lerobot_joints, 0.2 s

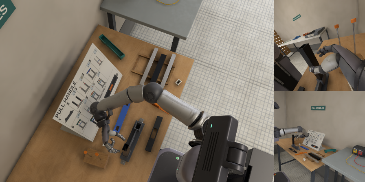R joints 102 15 42 64 14 -93 -48, 404 18 155, -94 4 -34, 4 100 1, 47, tips 12 9 105, 20 69 106, 5 69 105, -9 34 55. Torso joints 676. Base. Camera 263 185 1349, 14 -35 -93, -92 -39 1
{"j1.pos": 101.9, "j2.pos": 14.6, "j3.pos": 42.1, "j4.pos": 64.3, "j5.pos": 13.9, "j6.pos": -93.5, "j7.pos": -48.0, "grip.pos": 58, "thumb_x.pos": 12.4, "thumb_y.pos": 9.3, "thumb_z.pos": 104.9, "index_x.pos": 20.3, "index_y.pos": 69.0, "index_z.pos": 105.6, "middle_x.pos": 5.2, "middle_y.pos": 68.9, "middle_z.pos": 105.3, "ring_x.pos": -8.5, "ring_y.pos": 33.6, "ring_z.pos": 55.4, "t1.pos": 676.1, "forward.pos": 0.0, "left.pos": 0.0, "turn_left.pos": 0.0}

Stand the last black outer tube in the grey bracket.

{"j1.pos": 114.7, "j2.pos": 23.2, "j3.pos": 36.8, "j4.pos": 74.1, "j5.pos": 7.2, "j6.pos": -87.9, "j7.pos": -47.8, "grip.pos": 58, "thumb_x.pos": 12.6, "thumb_y.pos": 9.3, "thumb_z.pos": 104.9, "index_x.pos": 19.9, "index_y.pos": 69.3, "index_z.pos": 105.5, "middle_x.pos": 5.6, "middle_y.pos": 69.1, "middle_z.pos": 106.0, "ring_x.pos": -8.5, "ring_y.pos": 33.6, "ring_z.pos": 55.7, "t1.pos": 676.1, "forward.pos": -0.2, "left.pos": -0.1, "turn_left.pos": 0.0}
